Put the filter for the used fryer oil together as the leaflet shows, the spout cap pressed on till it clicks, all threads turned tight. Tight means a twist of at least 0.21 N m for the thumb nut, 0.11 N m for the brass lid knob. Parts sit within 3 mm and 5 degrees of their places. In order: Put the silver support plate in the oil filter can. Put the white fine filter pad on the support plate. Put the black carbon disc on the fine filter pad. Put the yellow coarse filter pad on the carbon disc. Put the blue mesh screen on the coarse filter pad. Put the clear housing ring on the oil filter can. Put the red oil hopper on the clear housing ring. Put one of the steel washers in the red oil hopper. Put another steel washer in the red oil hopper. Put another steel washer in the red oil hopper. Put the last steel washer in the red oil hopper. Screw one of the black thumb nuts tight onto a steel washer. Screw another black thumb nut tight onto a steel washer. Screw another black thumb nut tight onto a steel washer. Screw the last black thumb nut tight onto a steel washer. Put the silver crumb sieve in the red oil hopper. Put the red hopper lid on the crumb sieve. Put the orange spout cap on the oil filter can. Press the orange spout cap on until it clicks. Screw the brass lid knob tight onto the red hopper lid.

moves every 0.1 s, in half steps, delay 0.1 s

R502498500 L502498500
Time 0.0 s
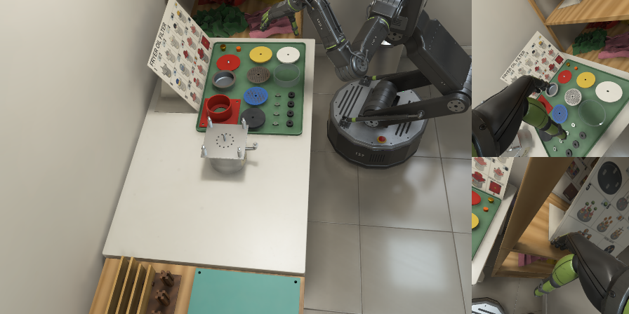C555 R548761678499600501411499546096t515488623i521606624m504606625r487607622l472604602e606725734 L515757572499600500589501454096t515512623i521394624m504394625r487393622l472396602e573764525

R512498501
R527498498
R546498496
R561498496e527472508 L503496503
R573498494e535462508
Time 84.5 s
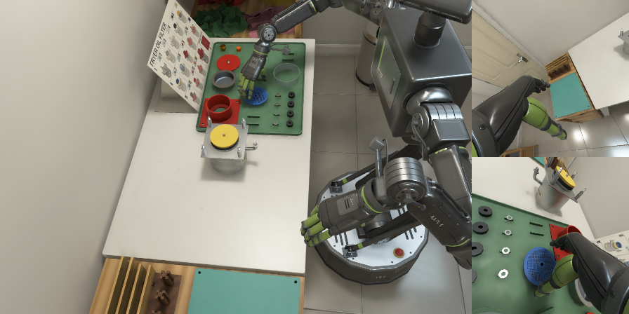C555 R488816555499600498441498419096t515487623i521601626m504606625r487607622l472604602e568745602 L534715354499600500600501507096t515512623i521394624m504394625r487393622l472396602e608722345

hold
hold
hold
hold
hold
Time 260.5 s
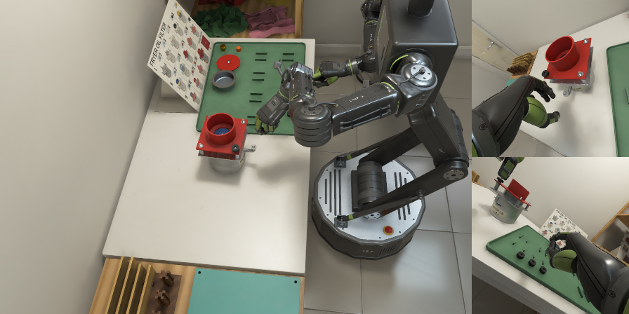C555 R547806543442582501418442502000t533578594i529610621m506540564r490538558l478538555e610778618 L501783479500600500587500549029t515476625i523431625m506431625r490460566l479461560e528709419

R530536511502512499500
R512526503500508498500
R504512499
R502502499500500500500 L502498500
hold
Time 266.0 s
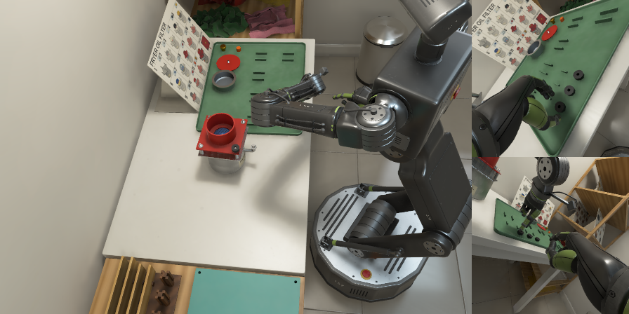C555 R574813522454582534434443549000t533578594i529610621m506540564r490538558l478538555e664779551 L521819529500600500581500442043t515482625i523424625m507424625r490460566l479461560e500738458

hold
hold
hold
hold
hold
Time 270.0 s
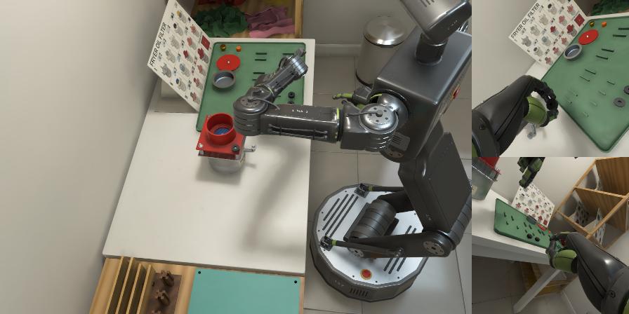C555 R574814522454582534434443549000t533578594i529610621m506540564r490538558l478538555e664779551 L498784512500600501591500458019t515469624i524435625m506434625r490458556l478459551e490717436

L407452425500488500500t501489497i499506499m501506498e499472399
L408454427500488500500e505480407
L408454427498486500500i499506498e510484414
L406452427498486501500e513488425
L407458425500486502500e516492430
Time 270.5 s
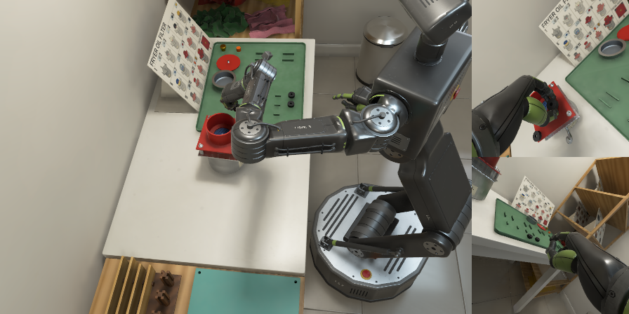C555 R574813522454582534434443549000t533578594i529610621m506540564r490538558l478538555e664779551 L472771491500600500595500470020t515469624i524435625m507434625r490457556l478459551e490710410

L405464424500486500500e517498436
L405480424500486500500t501487496e516500448
L408500427500486502500
L424532439500488502500t501485495i499507498m499508497
L446560457500490502500t501483495i499508498m499509497
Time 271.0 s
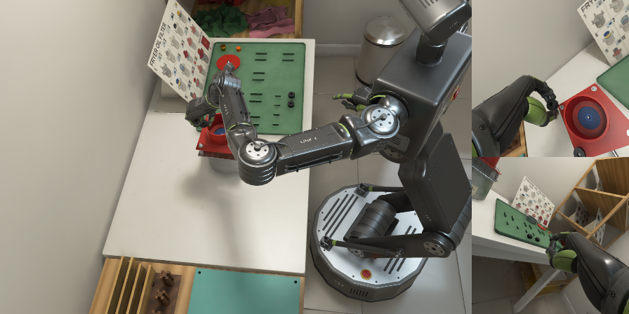C555 R574813522454582534434443549000t533578594i529610621m506540564r490538558l478538555e664779551 L446766471500600501598500482020t515469624i524434625m507434625r490457556l478459551e494710394

L470568477500492500500t502482494i499509497
L491556494500494500500t502481494i498510497m500510496
L502534500
L504514501t501488497i499506499m500507498
L504502501500500502500
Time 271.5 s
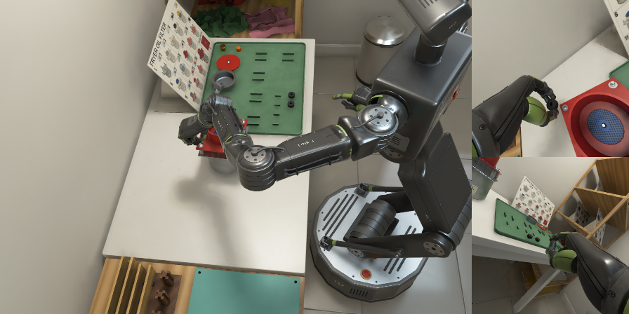C555 R574813522454582534434443549000t533578594i529610621m506540564r490538558l478538555e664779551 L440781467501600500599500488019t515469624i523435625m506434625r490457556l478459551e494716394

hold
hold
L502498500
Lt501489497m500506498
hold
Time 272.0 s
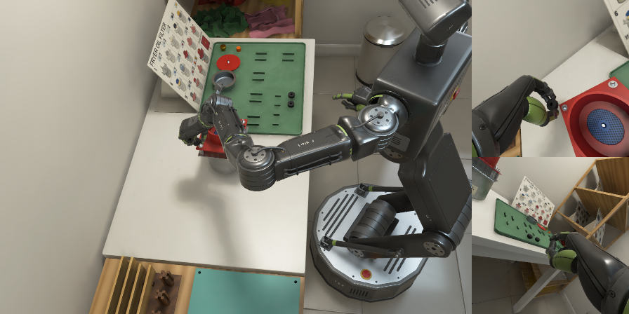C555 R574813522454582534434443549000t533578594i529610621m506540564r490538558l478538555e664779551 L440781467500600500599500488020t515469624i524435625m506434625r490457556l478459551e494716394

Li499505498
Lt500490497
Lm500505498
Lt500489497
L504498501t501488497i499506499m500506498
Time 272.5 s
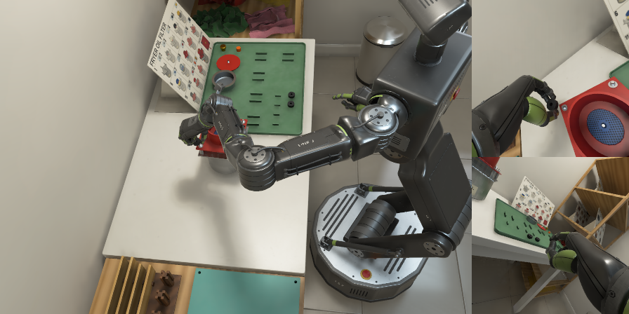C555 R574813522454582534434443549000t533578594i529610621m506540564r490538558l478538555e664779551 L440781467500600500599500488020t515470624i524435625m506434625r490457556l478459551e494716394

L505498503
Lt501487497
hold
hold
Lt501489497
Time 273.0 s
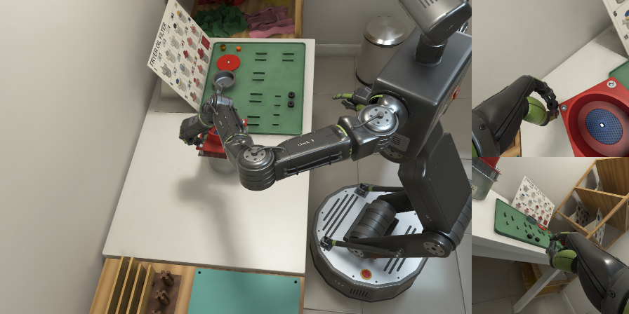C555 R574813522454582534434443549000t533578594i529610621m506540564r490538558l478538555e664779551 L440781467500600500599500488020t515469624i524435625m506434625r490457556l478459551e493716394

Lt500490497i499505499
Lt500491497m500505498
hold
hold
hold
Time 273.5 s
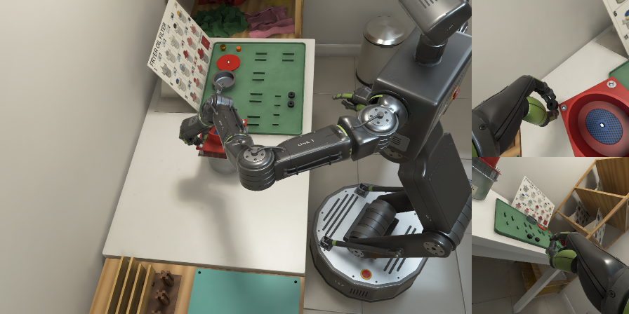C555 R574813522454582534434443549000t533578594i529610621m506540564r490538558l478538555e664779551 L440781467500600500599500488020t515470624i523435625m506434625r490457556l478459551e493716394

Lt501489497
R494502499500498500500
R479506495498496500500
R459510492499492498500e467512503 Li499506498
R441510488499488498500e449516507
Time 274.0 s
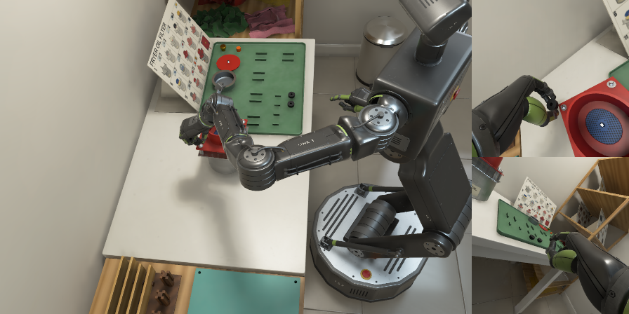C555 R570815521454582532433443548000t533578594i529610621m506540564r490538558l478538555e663780551 L440781467500600500599500488020t515470624i523435625m506434625r490457556l478459551e493716394

R424512482499482498500e436518510
R408508479497480497500e424518511
R397500476497476497500e411514510 Lt501488497m500506498
R386492469497472497500e401506512
R379480464496470499500e390498514
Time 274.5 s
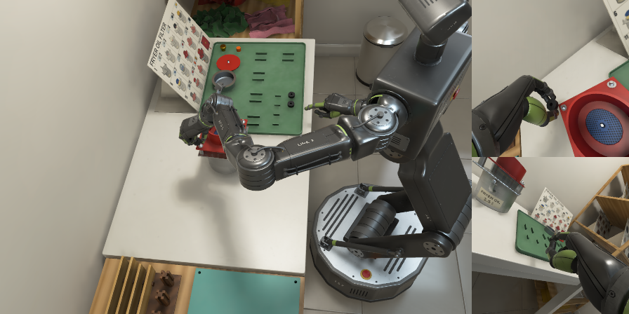C555 R545817515451584522423446535000t533578594i529610621m506540564r490538558l478538555e644785553 L440782467500600500599500488020t515470624i523435625m506434625r490457556l478459551e493716394

R376466459498468501500e384486514
R377454455498466501500e382476512
R382442450498466501500e383466510
R393432447499466504500e388456507
R404426445499468504500e396448505
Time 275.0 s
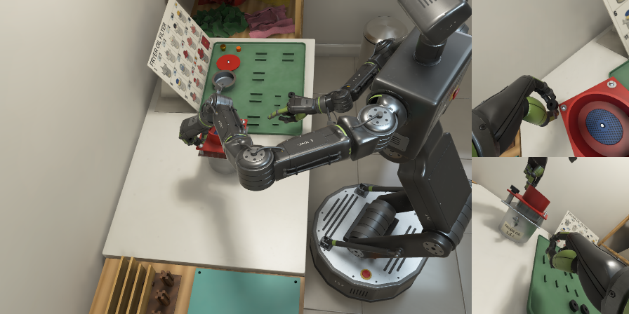C555 R514807504447585507416447514000t533578594i529610621m506540564r490538558l478538555e612781556 L440782467500600500599500488020t515470624i523435625m506434625r490457556l478459551e493716394

R420426447499470504500e407446501
R434428450501474504500e420446498
R447434455501476504500e433450495
R462442460501480504500e448456494
R474456471501486504500e462466495
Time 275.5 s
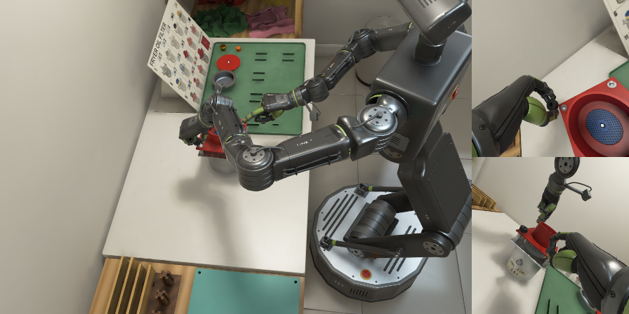C555 R491787488445583492418444489000t533578594i529610621m506540564r490538558l478538555e588766555 L440781467500600500599500488020t515470624i523435625m506434625r490457556l478459551e493716394

R486470482499492504500e476478497
R496486491500496502500e488490497
hold
hold
hold
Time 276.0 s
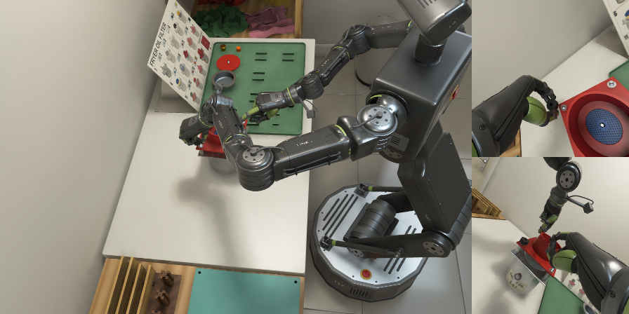C555 R488782484444582489420443484000t533578594i529610621m506540564r490538558l478538555e583761555 L440781467500600500599500488020t515470624i523435625m506434625r490457556l478459551e493716394

hold
hold
R503496503
R505496503
hold
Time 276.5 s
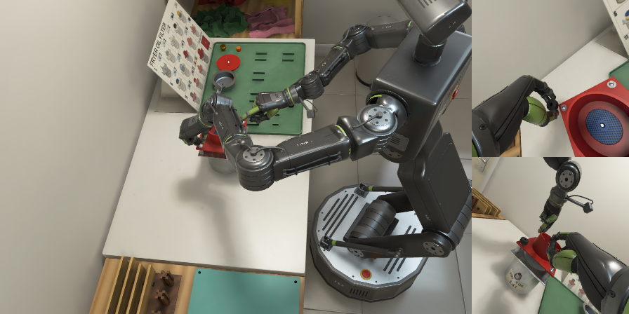C555 R488782484444582489420443484000t533578594i529610621m506540564r490538558l478538555e583761555 L440781467500600500599500488020t515470624i523435625m506434625r490457556l478459551e493716394

hold
hold
R512506501
R520516503
R520530503
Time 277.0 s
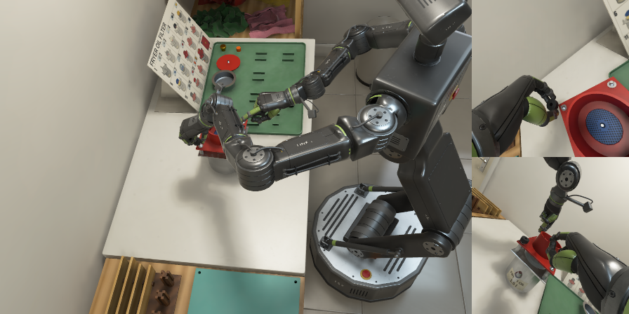C555 R490783484444582490420443484000t533578594i529610621m506540564r490538558l478538555e584762555 L440782467500600500599500488020t515470624i523435625m506434625r490457556l478459551e493716394

R514542501498500500500
R498542500
R484536496
R487520495
R495508497
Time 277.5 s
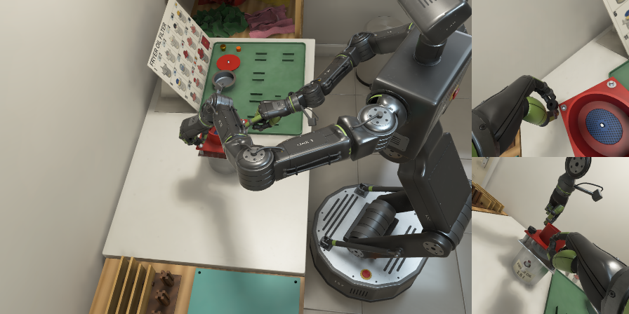C555 R489794484444582489419443485000t533578594i529610621m506540564r490538558l478538555e587768553 L440781467500600500599500488020t515470624i523435625m506434625r490457556l478459551e493716394

R500502500
hold
R501498502
hold
hold
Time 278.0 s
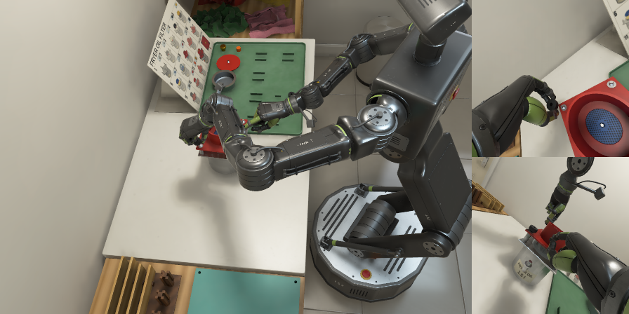C555 R489795484444582489419443485000t533578594i529610621m506540564r490538558l478538555e587769552 L440781467500600500599500488020t515470624i523435625m506434625r490457556l478459551e493716394

hold
L505502503
L508506508
L509508512
L510508511
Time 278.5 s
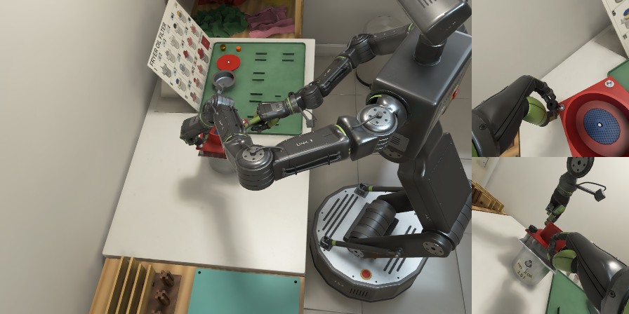C555 R489795484444582489419443485000t533578594i529610621m506540564r490538558l478538555e587769552 L441783468500600500599500488020t515470624i523435625m506434625r490457556l478459551e493716395

L507506506
L503504503
L502504500
hold
L504502501
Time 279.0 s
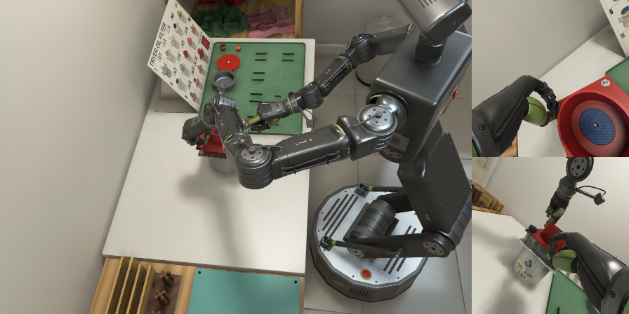C555 R489795484444582489419443485000t533578594i529610621m506540564r490538558l478538555e587768552 L442785469500600500599500487020t515470624i523435625m506434625r490457556l478459551e493717396

L504502501
Le499494506
L502500499
L502504500
L502506500
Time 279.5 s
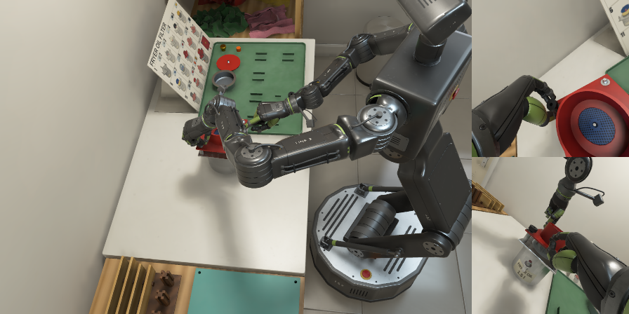C555 R489795484444582489419443485000t533578594i529610621m506540564r490538558l478538555e587769552 L442786469500600500599500488020t515470624i523435625m506434625r490457556l478459551e493717396

L504502501
hold
hold
Lt500488497m501505499
hold
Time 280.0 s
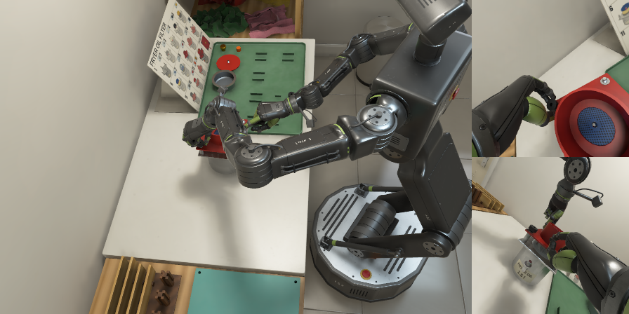C555 R489795484444582489419443485000t533578594i529610621m506540564r490538558l478538555e587769552 L442787469500600500599500488020t515470624i523435625m506435625r490457556l478459551e493717397

L502498500
hold
Lt500489497i499505499m500504498
L502498500500504500500
R498506500 L504498501500536500500
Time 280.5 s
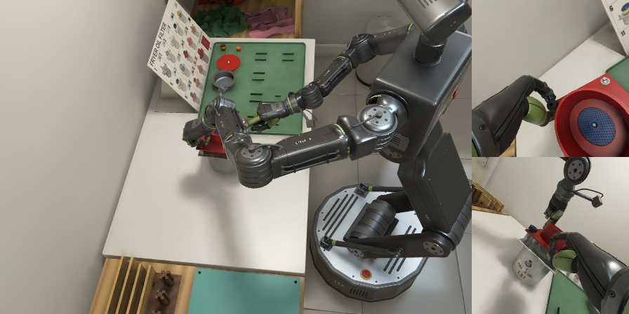C555 R489795484444582489419443485000t533578594i529610621m506540564r490538558l478538555e587769552 L442787469500600500599500487021t515470624i523435625m507434625r490457556l478459551e492717397

R496516499e496502493 L504500499500572498500
R497518497e499500498 L504500499500580498500e514492466
R498512500e499504494 L504500499500570500500t501488496i499506498m500506498
R502508500 L504500499500564500500t501486496i499507498m499507498
R504508501 L504498499500560500500t502484495i499508498m499508498
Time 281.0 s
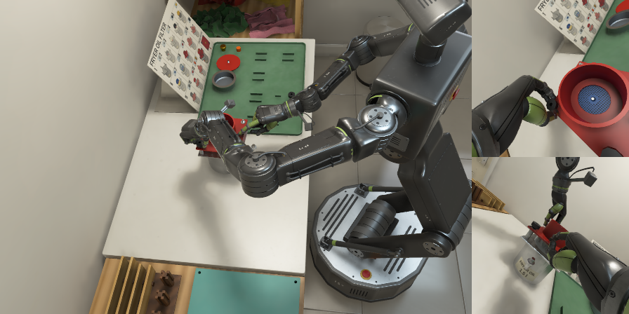C555 R487799484444582489419443485000t533578594i529610621m506540564r490538558l478538555e587769550 L442787469500600500575500434020t515470624i523435625m507434625r490457556l478459551e495716390

R502508500 L504498499500560500500t502482495
R502508500 L504498501500560500500t501485496i499507498m500507498
R502506500e500502498 L504498501502566500500t500492498i499504499m500504499e494544515
L503498503502572499500t500499500i500501500m500501500e492560527
R502504500 L504498501500574498500t500502500i500498500m500498500
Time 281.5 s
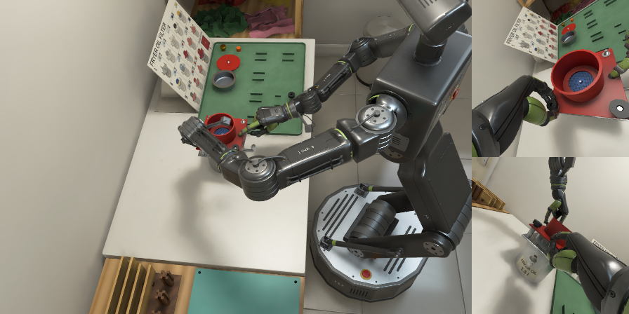C555 R487800484443582489420442485000t533578594i529612620m506540564r490538558l478538555e588771549 L441787469500600500527500404020t515470624i523435625m506434625r490457556l478459551e495721390

Ri500497501 L504500501500528500500t500503500i500497500m500496500
Ri500496502 L504500501500466502500
Ri500496502 L504496499498434501500i500499500m500499500
L504494499500430502500
Ri500495502 L501496502500430502500t500501500r500502503l501502502
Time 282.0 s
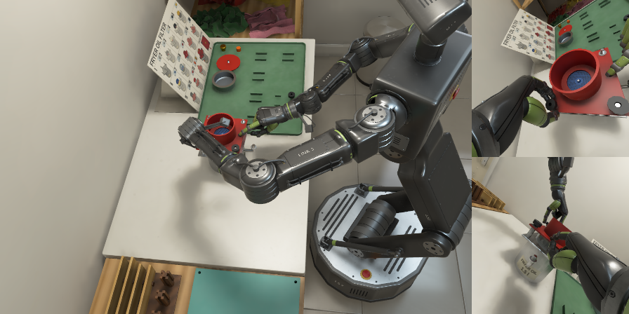C555 R487801484443581489420442485000t533578594i529612620m506540564r490538558l478538555e588771549 L442787469500600499536499407027t515473625i523432625m506431625r490457556l478459551e495725390

Ri500494502 L501498502500432500500
L501498502500430500500e503510497
L501498502500426502500r500500501l500500501e501534504
R502502500i500494503 L501496502500422502500t500495500i500504500m500505500r500500508l500500507
Ri500493503 L500496500500410502500
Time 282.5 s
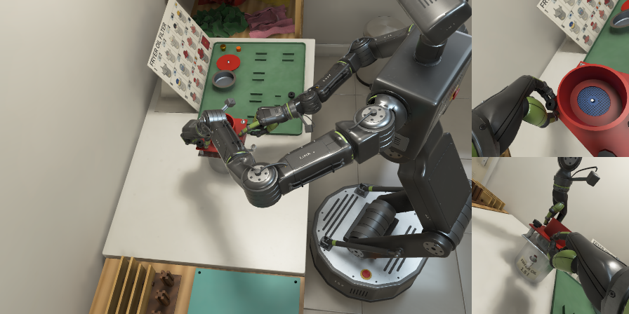C555 R487800484443581489420442485000t533578594i529611621m506540564r490538558l478538555e588771549 L442788469500600500586499448027t515474625i523432625m506431625r490459559l479460553e496726388

L500496502500414502500t500495500i500504500m501500500
Ri500495502 L502498500500484500500t500495498i500502499m500503498r500500501l500500501
L502498499500560500500t502487496i499504498m500507497r500500497l500500498
Ri499494502 L503498497502586500500t502483494i499506498m499510496
Ri499493502 L503496497502582500500t501482494i499508498r500500497l501500497e510488474
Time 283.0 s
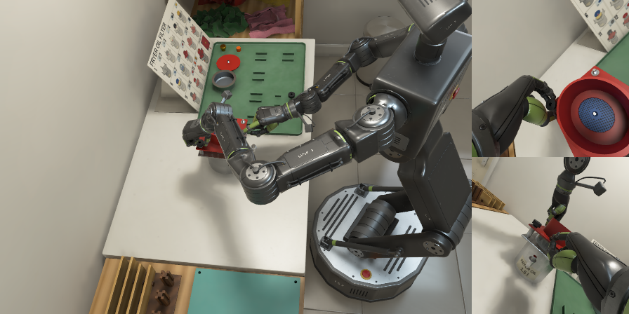C555 R487800484443581488420442485000t533578594i529611621m506540564r490538558l478538555e588771549 L442788469500600500591500459020t517469624i524435625m506433625r490460564l479461558e495728391

L502496499500576500500t500481493i499510497m500511496r500500497
L502496500500574500500l501499498
L502496500502570499500t499481493i498511497m500512496r500500497l500500498
L502496500502570499500t499486496i499507498m500509497
L502496500502574500500t500496499i500502500m500502500r500500501l500501500
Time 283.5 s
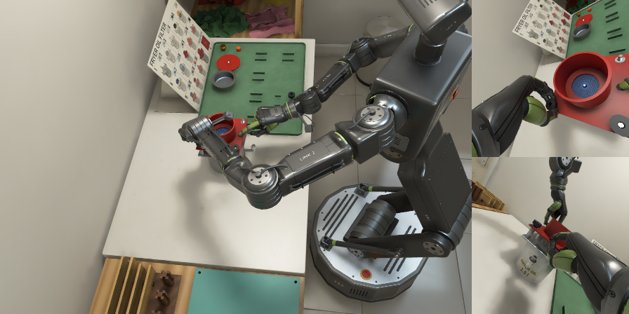C555 R487800484443581488420442485000t533578594i529610621m506540564r490538558l478538555e588771549 L442788469501600500545499411019t517468624i524435625m506433625r491460560l479460555e497727387

L501494502502578500500t500501500i500498500m500498500l500500502e485530546
L503496503502550500500t500502500i500497500m500497500e492532533
L504498501500486500500
Ri499493502 L502496500498438501500i500499500m499500500
L504496501500424502500m500501500
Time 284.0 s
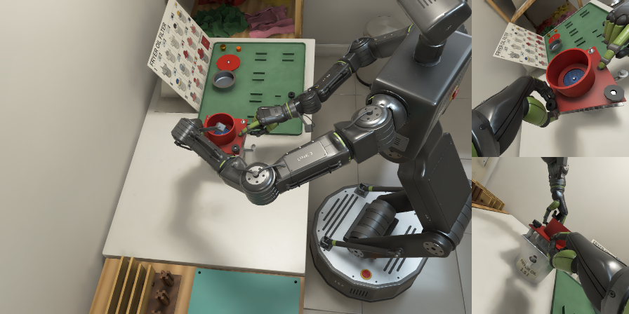C555 R487800484443581488420442485000t533578594i529610621m506540564r490538558l478538555e588771549 L442788469501600500519500402025t517472624i524432625m506430625r491460562l479460556e495732393

L504496501501426502500
L503498503500428500500
L503498503498426500500i500501500e501514502
L501498502500420502500e501538513
L500498500500414502500t498497501i500503501r499500504l500501503
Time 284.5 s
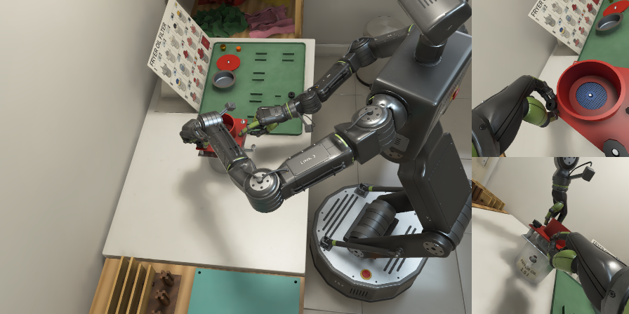C555 R487800484443581488420442485000t533578594i529610621m506540564r490538558l478538555e588771549 L442787469501600500578499437024t517471624i524433625m506431625r491460562l479460556e498731387

L500498500500406500500i500503501
L500496502500424502500t499499500i499500500m500502500
L502498500500498502500t502488496i499505498m500507498r500500499l500499499
L502498499500568500500t503481493i499508497m500510497r500500497l501499497
R504504499502500499500i499492503 L503496497500590500500t502483494i499507498m500508497
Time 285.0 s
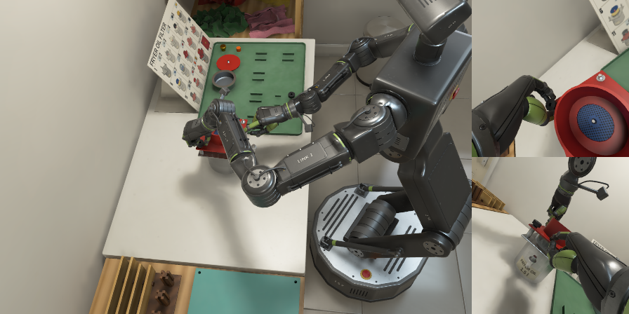C555 R487800484443581488420442485000t533578594i529610621m506540564r490538558l478538555e588771549 L442788469500600500596500473020t516469624i523435625m506433625r490460565l478461559e496737393

L503496497500588500500t500484494i499507498m500508497r500500497l501499497
L502496499502582499500r500500497
L500496500502578499500i499508498l500500498
L500496500502578500500t499486495m500507497r500500498l500500498
L502496500502578500500t500494498i500503499m500503499r500499500l501500500
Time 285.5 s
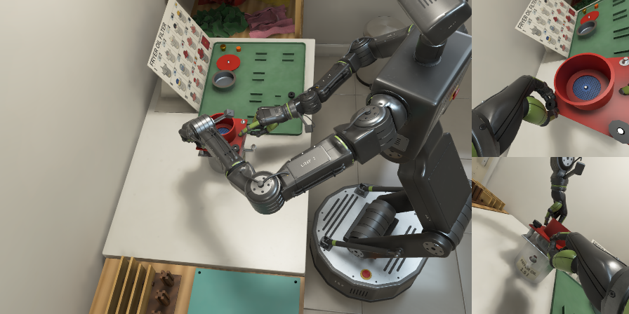C555 R487800484443581489420442485000t533578594i528610621m506540564r490538558l478538555e588771549 L442788469501600499549499413019t517468624i523435625m506433625r490460560l479460555e498734387

Ri500492503 L502496500502580500500t500501500i500499500m500499500r500500501l500500501e481508545
L502494500502572500500t500502500i500496500m500497500
L503494503502542500500l500500501
Li500498500
Li500501500m500501500
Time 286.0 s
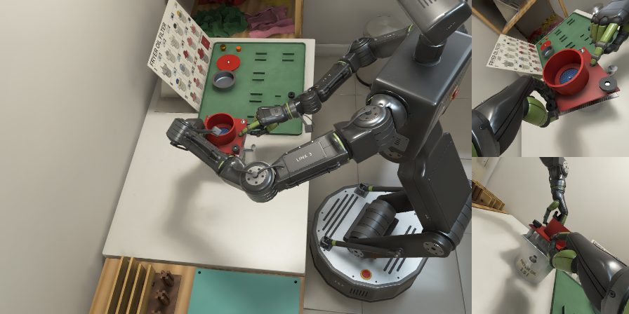C555 R487800484443581489420441485000t533578594i529610622m506540564r490538558l478538555e588771549 L442788469500600501496501400026t518472624i523432625m506431625r490460561l478460555e495736396

Li500501500
L502496500500490502500
Ri500492502 L500498500498458501500
L500498498498428500500t499498499
L502496499500420500500
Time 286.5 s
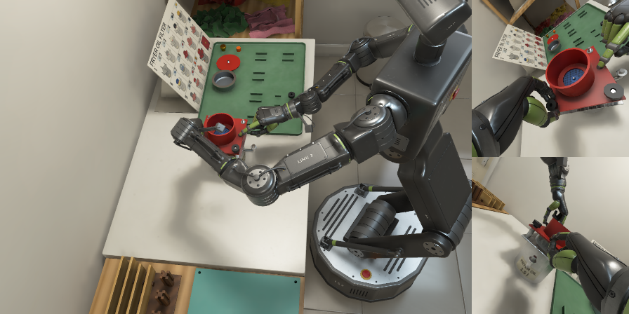C555 R487800484443581489420442485000t533578594i529610621m506540564r490538558l478538555e588771549 L441788469500600500517500401025t517472624i523432625m506432625r490460561l478460555e496736394

L504496501501424502500
L505498503500426500500t500499500
L503498505500422500500e503520503
L501498502500414500500e502544519
L502498500500408500500t498503501i500504501m500499501r500500505l500501504
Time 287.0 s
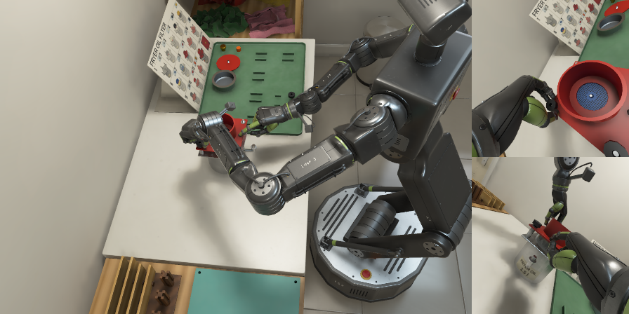C555 R487800484443581489420442485000t533578594i529610621m506540564r490538558l478538555e588771549 L442787469500600500578500438024t516471624i523432625m506432625r490460561l478460555e498735387

L502498500498400501500
L501496502498434501500t499499500i500501500m500501500
Ri499492503 L502498500500516500500t501486496i499505497m500507497r500499499l501500499
L501498496500576500500t502476492i499510496m500512495r500500497l501500497
L502498492500592500500t502474490i498512496m500514495e512474458
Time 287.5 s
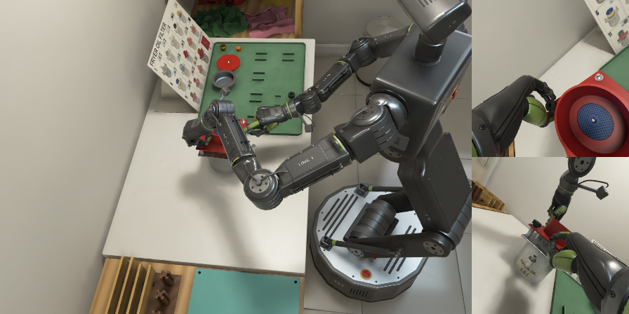C555 R487800484443581489420442485000t533578594i529610621m506540564r490538558l478538555e588771549 L442788470500600500595500469020t516469623i523436625m506433624r490459565l479461558e497741393

Ri499491503 L501496494500588500500t500475490i498512496r500500497l501499497e506476475
L499496498500582500500m499514495r500500497
L499496498502580500500t499477491l501499498
L499496498502580500500t499485495i499507498m500508497r500500499l500500499
L498496500502584500500t500496499i500501500m501502500r500500501l500500501
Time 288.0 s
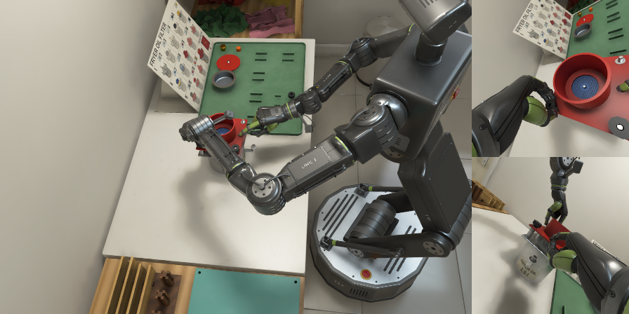C555 R487800484443581489420442485000t533578594i529610621m506540564r490538558l478538555e588771549 L442788469500600500545500411017t518468623i523437624m505434624r490460561l479460555e499737388

L496496499502584500500t500501500i500498500m501498500
L498496500502536500500t499502500i500498500m500497500
L501496502500468500500i500499500
L502498500500428500500m500499500
L504498501502418500500m500501500
